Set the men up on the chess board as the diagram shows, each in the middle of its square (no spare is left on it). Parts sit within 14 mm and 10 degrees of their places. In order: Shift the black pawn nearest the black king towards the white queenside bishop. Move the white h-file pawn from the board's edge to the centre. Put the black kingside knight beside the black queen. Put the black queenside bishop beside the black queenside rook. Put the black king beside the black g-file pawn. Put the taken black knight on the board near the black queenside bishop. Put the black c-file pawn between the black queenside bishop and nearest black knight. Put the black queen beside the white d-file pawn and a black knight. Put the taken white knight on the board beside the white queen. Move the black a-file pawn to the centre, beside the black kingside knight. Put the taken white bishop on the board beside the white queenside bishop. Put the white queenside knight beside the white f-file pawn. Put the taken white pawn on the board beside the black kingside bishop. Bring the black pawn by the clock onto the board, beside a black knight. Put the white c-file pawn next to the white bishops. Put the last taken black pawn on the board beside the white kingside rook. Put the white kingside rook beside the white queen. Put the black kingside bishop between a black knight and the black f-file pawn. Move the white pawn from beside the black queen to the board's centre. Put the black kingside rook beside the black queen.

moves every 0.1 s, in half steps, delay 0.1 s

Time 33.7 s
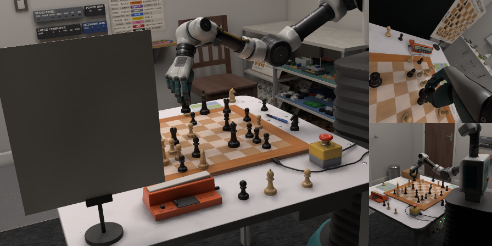C520 R491605603500600500462500407008t515534625i524555626m506558625r490541559l479541553e572580646

B472519511
B462526514
B455530517
B453531518
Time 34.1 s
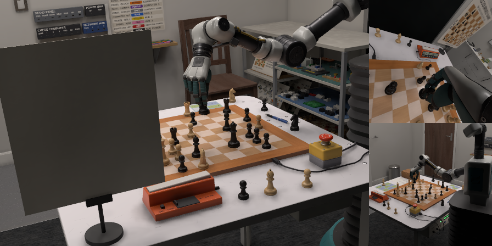C520 R508605596500600500465500406008t515534625i524555626m506558625r490541559l479541553e584580644

B453531518
B456529517
B463525514
B473519510
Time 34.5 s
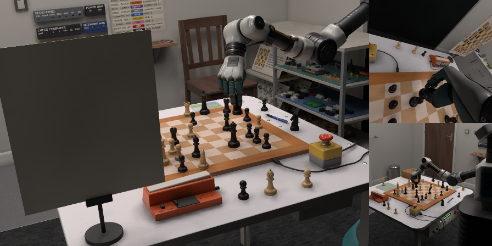C520 R534605588500600500470500404008t515534625i524555626m506558625r490541559l479541553e607580639

B485511506
hold
hold
hold
